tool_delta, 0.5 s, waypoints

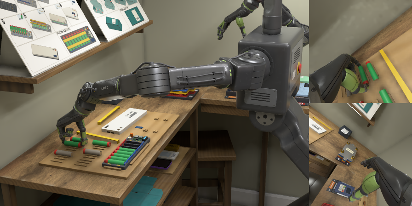R 330 454 2021, 0 100 0, -90 0 43, 96, tips 15 -12 123, 21 106 124, 4 106 125, -13 107 122, -28 104 102. L -309 690 1496, 0 100 0, 93 0 -36, 40, tips 15 -8 124, 15 -83 125, 7 -43 71, -10 -40 63, -21 -39 57. Base. Camera 721, -1 35 94, 100 3 0

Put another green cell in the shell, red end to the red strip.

R500500500 L504534476498500561485t500486499i501514499m500500494r500500495l500499496
